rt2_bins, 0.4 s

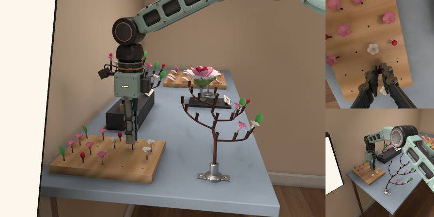R 671 -170 66, 1 -1 -100, -2 -100 1, 10. Base. Camera 472 582 401, 14 -94 -31, -99 -15 1

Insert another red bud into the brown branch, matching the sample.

0 119 113 180 138 130 93 240 128 128 128
